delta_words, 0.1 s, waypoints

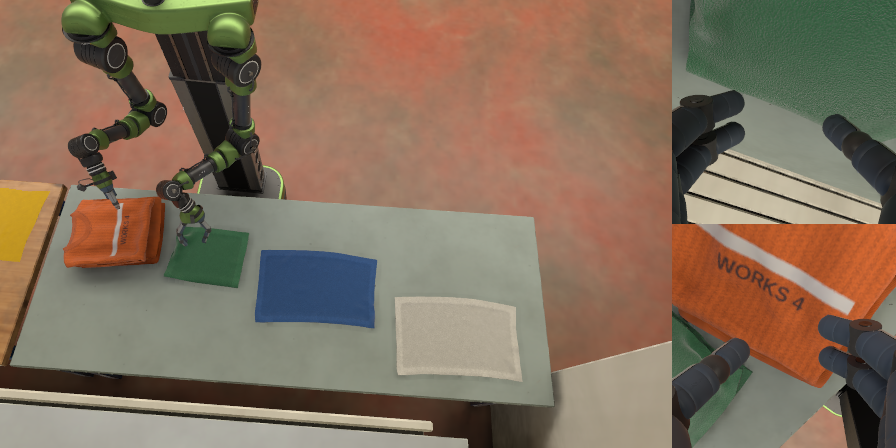R -808 1579 791, -2 98 -20, -57 15 81, 45, tips 0 -32 145, 12 31 147, -12 31 146. L -523 1694 677, -7 82 -56, 96 21 18, 52, tips 0 35 146, 12 -34 146, -12 -34 147. Base. Camera 2599, 1 91 40, 100 -2 0

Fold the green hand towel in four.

R right 6 down 10 near 33 tipaway 1 ccw 4 open 2t500499500i500500500m500501500 L right 22 up 3 away 7 tipnear 3 ccw 15 tipleft 12 open 1t500500500i500500500m500500500 B499500500
